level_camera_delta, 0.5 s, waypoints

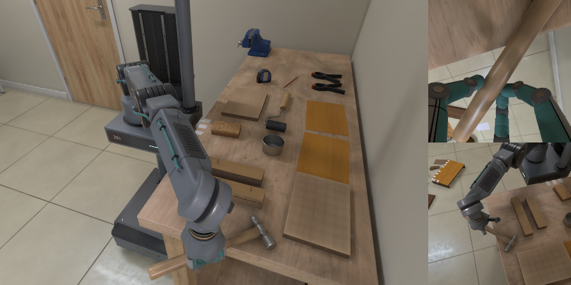R -29 603 304, -5 99 10, 38 11 -92, 16, tips 0 -32 146, 7 6 143, -2 6 145. Camera 1502, 0 63 77, 100 0 0

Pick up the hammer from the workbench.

R501500498500498499511t500535482i469481471m532477463
